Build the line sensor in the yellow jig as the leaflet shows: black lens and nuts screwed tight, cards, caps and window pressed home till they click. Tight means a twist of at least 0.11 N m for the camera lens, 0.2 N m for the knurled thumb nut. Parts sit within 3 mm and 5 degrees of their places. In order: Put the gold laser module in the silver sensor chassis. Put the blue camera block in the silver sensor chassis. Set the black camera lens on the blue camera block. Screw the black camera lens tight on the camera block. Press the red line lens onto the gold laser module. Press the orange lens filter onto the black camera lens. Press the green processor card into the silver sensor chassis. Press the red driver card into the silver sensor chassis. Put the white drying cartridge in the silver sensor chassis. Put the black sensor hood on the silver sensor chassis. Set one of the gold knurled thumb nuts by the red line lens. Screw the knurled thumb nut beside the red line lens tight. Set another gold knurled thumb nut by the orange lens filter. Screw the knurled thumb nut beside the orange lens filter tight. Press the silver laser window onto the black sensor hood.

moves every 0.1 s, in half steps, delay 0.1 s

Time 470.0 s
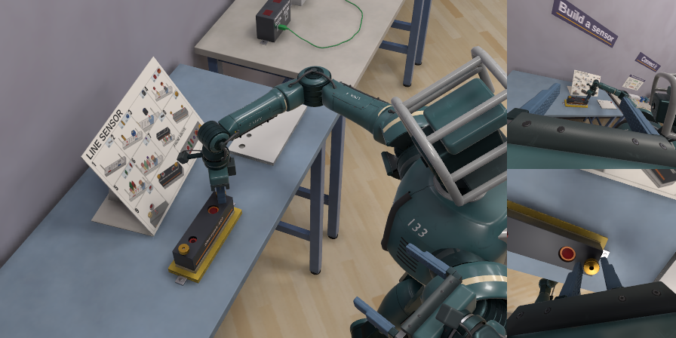C547 R460829538500600500477500597034e524772577 L535718396436507576574479564110e561786334

R498500500498390500500
R500500500500390500500
R500500500500390498500e500494500
R500500500500388498500
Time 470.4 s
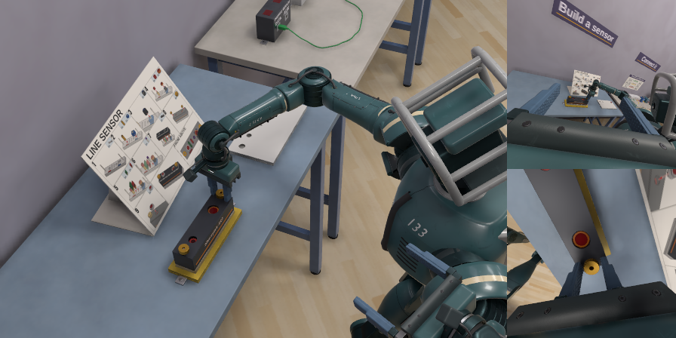C547 R460829537499600500413499549034e524772577 L535718396436507576574479564110e561786334

R500500500500390498500
R500500500500390498500
R500500500500390498500
R500500500500390498500
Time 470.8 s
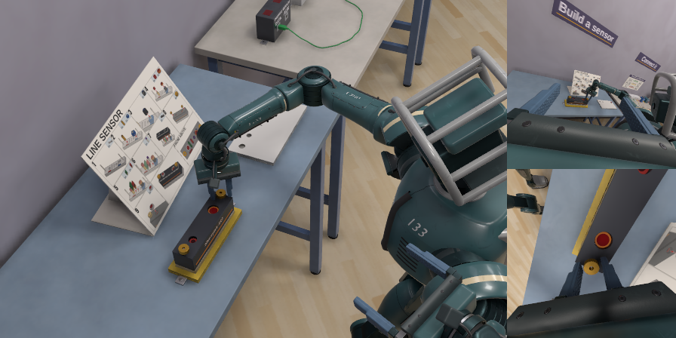C547 R459829537500600500409500459034e524772577 L535718396436507576574479564110e561786334

R500500500500390500500
R500500500498390500500
R500500500500390498500e498490500
R500500500500390498500
